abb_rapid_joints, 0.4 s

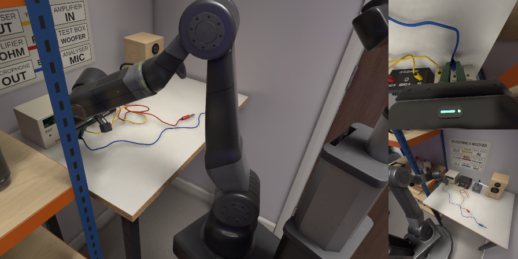R joints -37 22 96 -14 36 27, 532 232 55, 44 15 -88, -32 95 0, 12. Torso joints 307. Camera -209 439 573, 59 -57 -56, -66 -75 7
MoveAbsJ [-36.6,22.3,96.1,-14.3,35.8,27.5], vmax, fine, tool0;
g_MoveTo 12.5;
Set_torso [306.7];

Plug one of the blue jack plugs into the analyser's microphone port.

MoveAbsJ [-36.3,23.5,94.6,-14.4,36.3,27.6], vmax, fine, tool0;
g_MoveTo 0.5;
